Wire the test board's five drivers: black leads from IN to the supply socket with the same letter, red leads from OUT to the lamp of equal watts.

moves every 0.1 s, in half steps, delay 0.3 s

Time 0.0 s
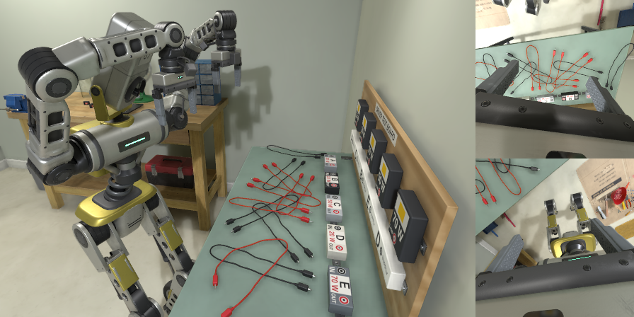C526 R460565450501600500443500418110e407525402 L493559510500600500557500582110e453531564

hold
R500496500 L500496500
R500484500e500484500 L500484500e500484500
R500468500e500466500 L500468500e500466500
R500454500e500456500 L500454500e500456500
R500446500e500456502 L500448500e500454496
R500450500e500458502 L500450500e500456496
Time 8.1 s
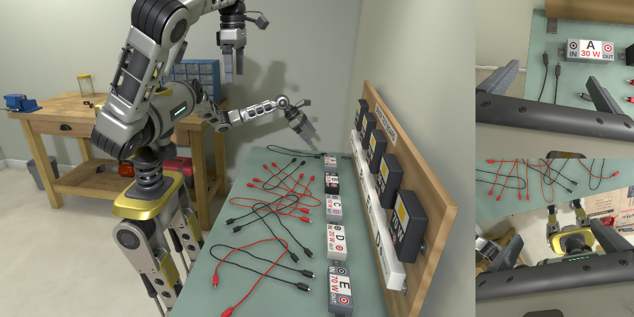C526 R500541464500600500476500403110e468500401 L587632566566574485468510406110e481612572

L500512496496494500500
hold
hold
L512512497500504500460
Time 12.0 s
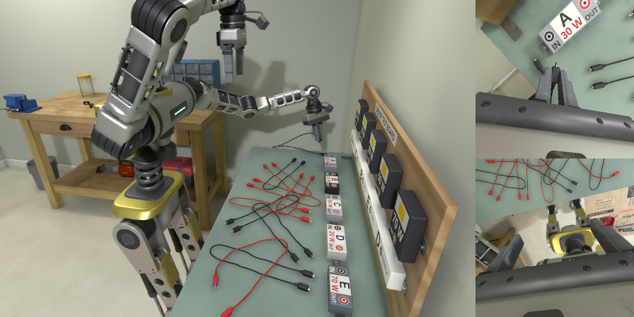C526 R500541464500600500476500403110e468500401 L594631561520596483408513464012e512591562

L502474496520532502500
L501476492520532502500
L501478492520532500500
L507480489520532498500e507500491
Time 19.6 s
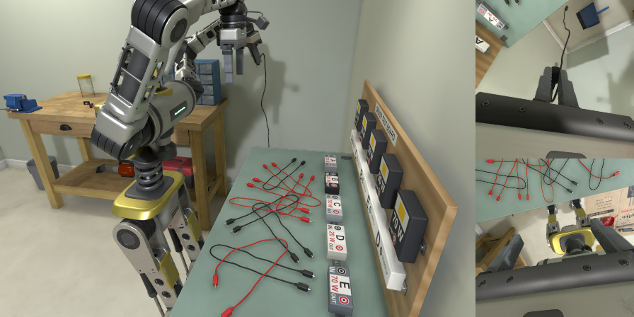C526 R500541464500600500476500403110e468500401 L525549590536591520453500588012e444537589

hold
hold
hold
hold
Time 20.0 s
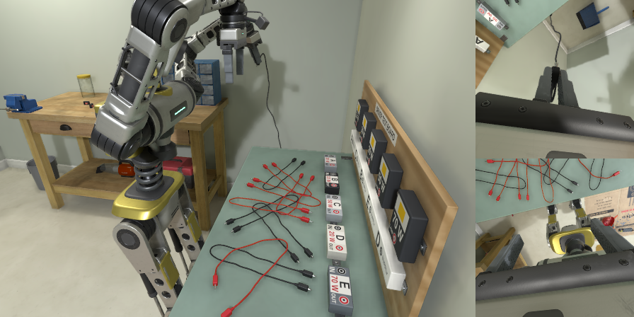C526 R500541464500600500476500403110e468500401 L525549590536591520453500588012e444537589

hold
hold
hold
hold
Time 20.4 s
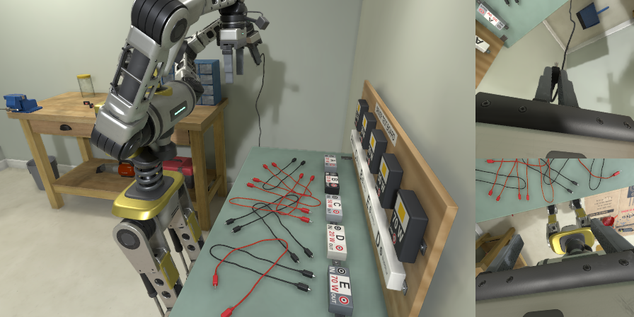C526 R500541464500600500476500403110e468500401 L525549590536591520453500588012e444537589

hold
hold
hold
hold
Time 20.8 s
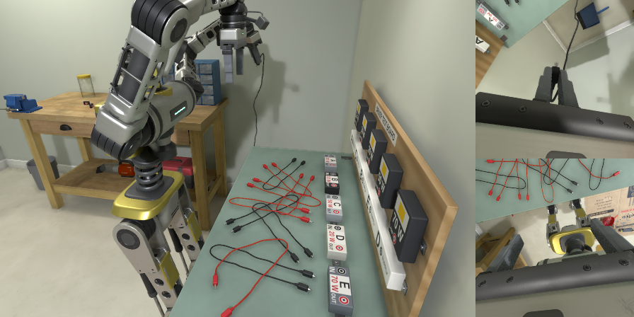C526 R500541464500600500476500403110e468500401 L525549590536591520453500588012e444537589

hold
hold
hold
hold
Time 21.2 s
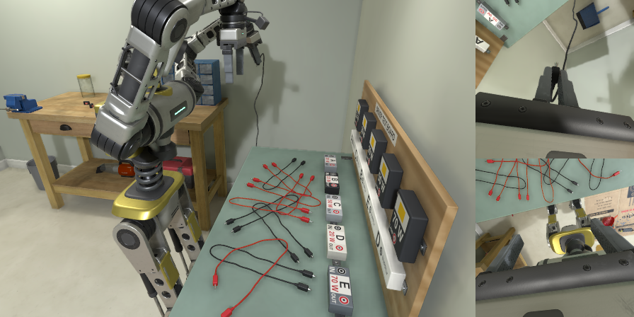C526 R500541464500600500476500403110e468500401 L525549590536591520453500588012e444537589

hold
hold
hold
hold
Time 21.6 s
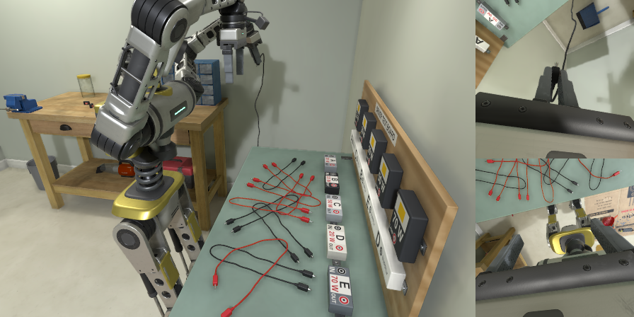C526 R500541464500600500476500403110e468500401 L525549590536591520453500588012e444537589

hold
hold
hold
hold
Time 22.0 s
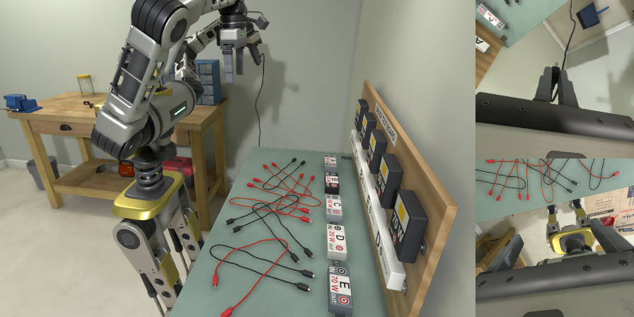C526 R500541464500600500476500403110e468500401 L525549590536591520453500588012e444537589

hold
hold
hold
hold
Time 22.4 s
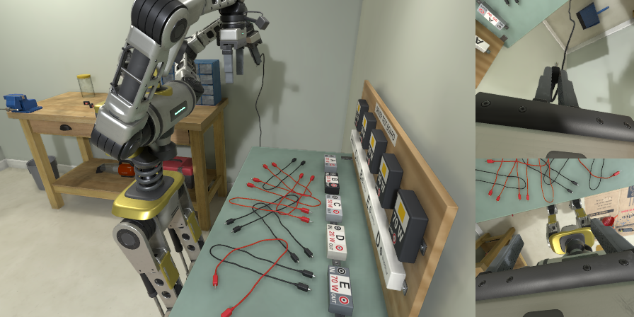C526 R500541464500600500476500403110e468500401 L525549590536591520453500588012e444537589

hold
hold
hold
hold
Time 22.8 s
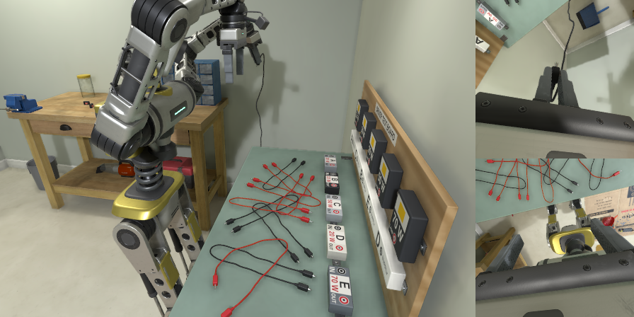C526 R500541464500600500476500403110e468500401 L525549590536591520453500588012e444537589

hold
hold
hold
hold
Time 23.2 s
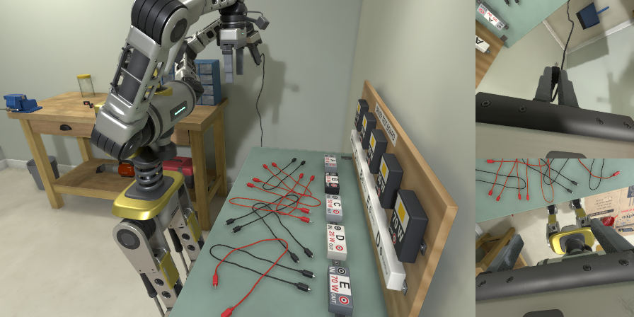C526 R500541464500600500476500403110e468500401 L525549590536591520453500588012e444537589

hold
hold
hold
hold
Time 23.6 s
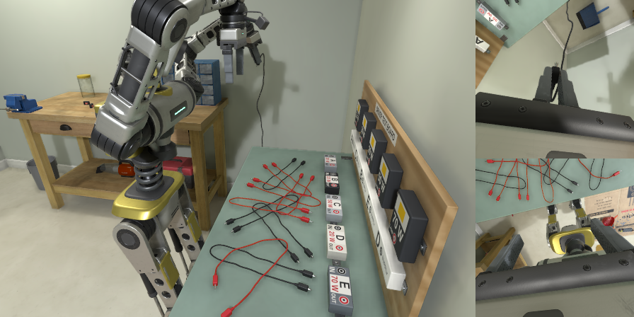C526 R500541464500600500476500403110e468500401 L525549590536591520453500588012e444537589

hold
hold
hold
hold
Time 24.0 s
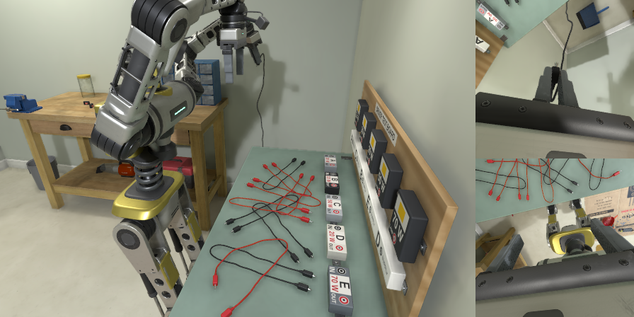C526 R500541464500600500476500403110e468500401 L525549590536591520453500588012e444537589

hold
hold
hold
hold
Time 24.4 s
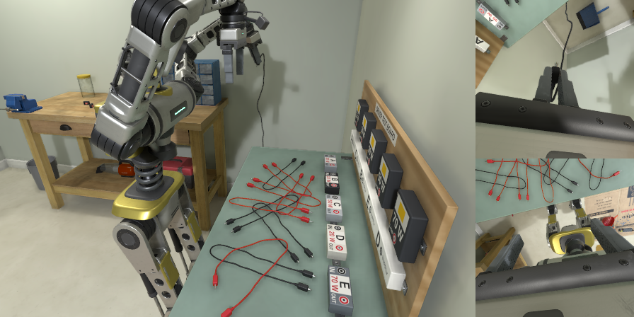C526 R500541464500600500476500403110e468500401 L525549590536591520453500588012e444537589

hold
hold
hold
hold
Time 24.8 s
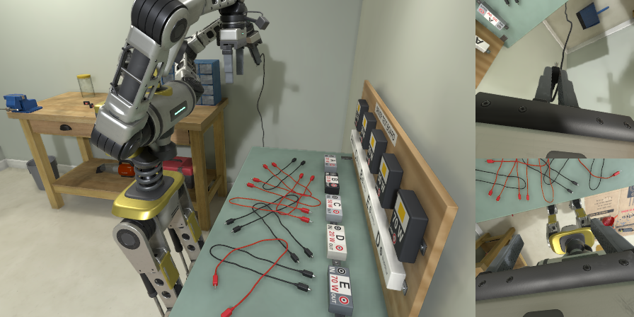C526 R500541464500600500476500403110e468500401 L525549590536591520453500588012e444537589

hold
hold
L504480516503504494500
L509460529505506487500
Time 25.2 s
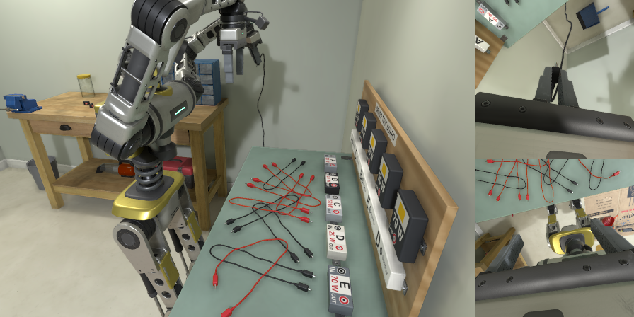C526 R500541464500600500476500403110e468500401 L525549590536591520453500588012e444537589

L509448531507508485500
L509444525509508485500
L508440515509508485500
L505438506507508485500
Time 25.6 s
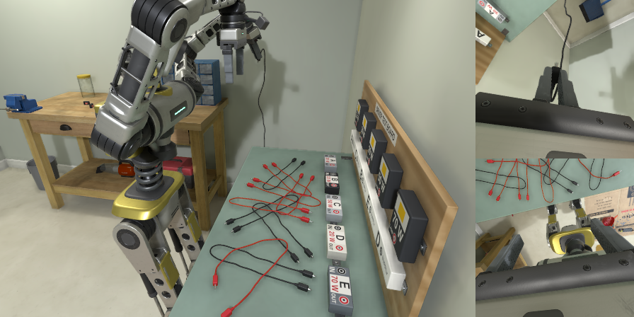C526 R500541464500600500476500403110e468500401 L526543594542588520455500589012e444537589

L501440494507508485500
L500444480507508485500
L497452466507506485500
L494462456505506485500
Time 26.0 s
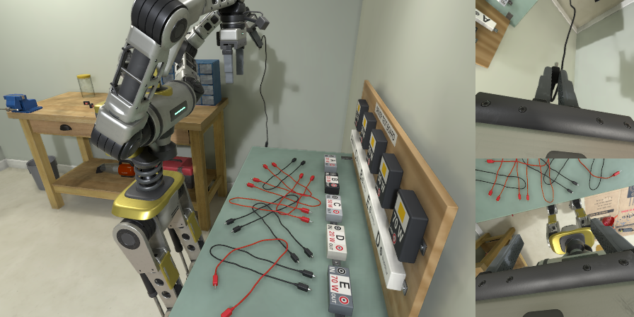C526 R500541464500600500476500403110e468500401 L527530597553582522461500592012e445534588

L493474448
L490488443500502498500
L492502441
L494512442
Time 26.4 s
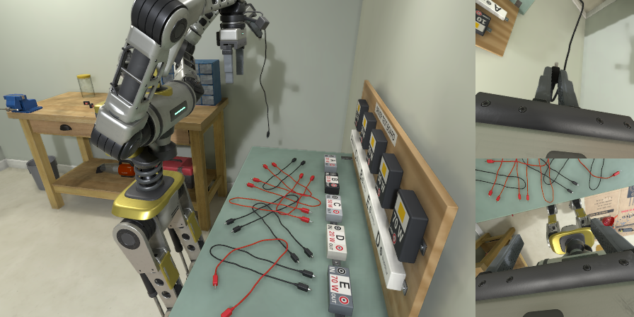C526 R500541464500600500476500403110e468500401 L526520587562575523466500594012e443530586

L500522446
L507530451
L516538458
L523542466
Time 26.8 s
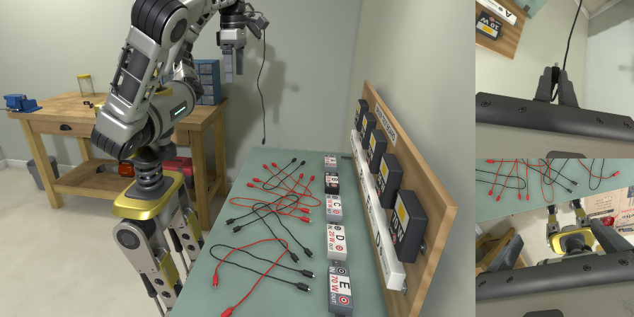C526 R500541464500600500476500403110e468500401 L525522574562575523466500594012e441528585

L528546477
L531544485
L519528494
hold
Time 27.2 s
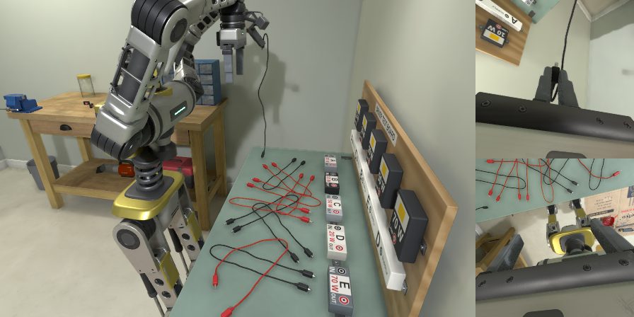C526 R500541464500600500476500403110e468500401 L529531567562575523466500594012e444530586

L500500500
hold
hold
hold
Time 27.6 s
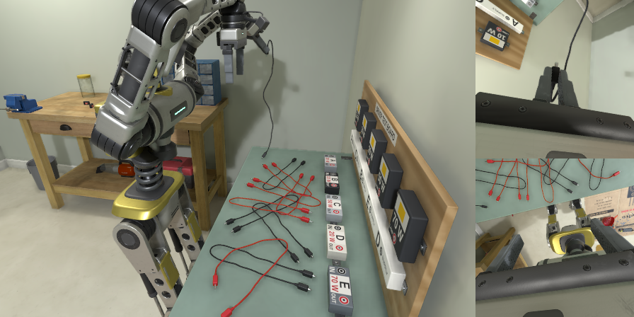C526 R500541464500600500476500403110e468500401 L532535566562575522466500594012e445531587

hold
hold
hold
hold
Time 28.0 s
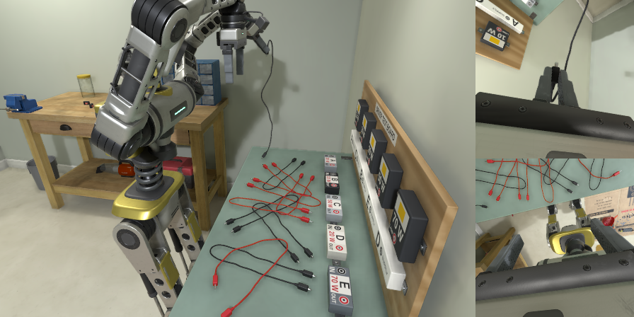C526 R500541464500600500476500403110e468500401 L532535566562575522466500594012e445530587

hold
hold
hold
hold
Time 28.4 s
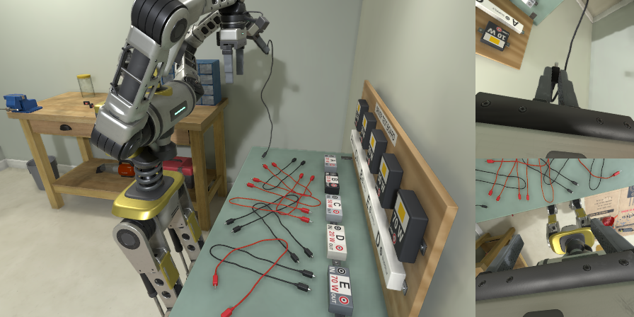C526 R500541464500600500476500403110e468500401 L532535566562575522466500594012e445530587

L517526504502502498500
L535556508
L551576509500502498500
L559584506500504498500e524528514
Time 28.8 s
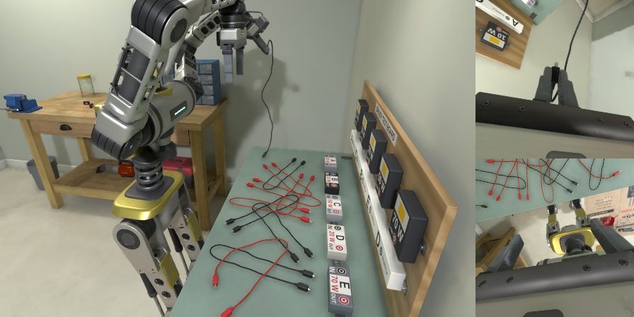C526 R500541464500600500476500403110e468500401 L532535566562575522466500594012e445530587

L562586502502504498500
L564586499502504498500
L568586497500504498500
L568586495500504496500
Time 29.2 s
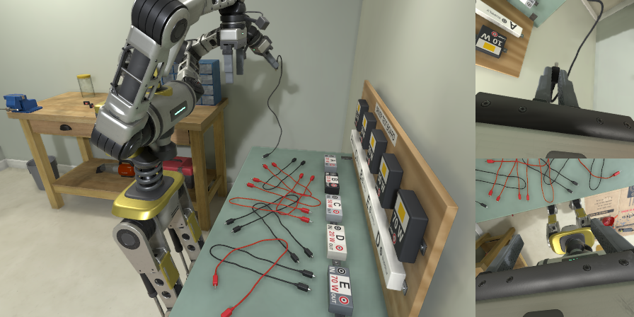C526 R500541464500600500476500403110e468500401 L544552568564574521468500595012e450537590

L568586493502504496500
L567584489
L569586487502504498500
L569586487
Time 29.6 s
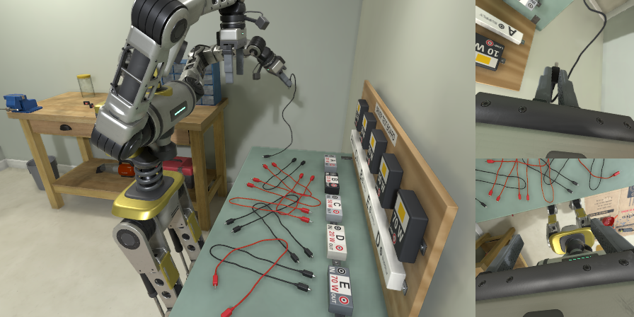C526 R500541464500600500476500403110e468500401 L559571567566573520471500596012e460542592

L567584485500504496500
L566584481500504496500
L564584479502504496500
L564584477
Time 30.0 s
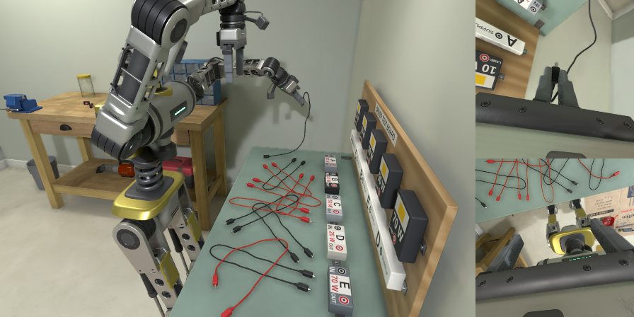C526 R500541464500600500476500403110e468500401 L574590564567572518474500597012e474556592

L564584477502502498500
L564586475502504498500
L560586476502504496500
L556586476500504496500
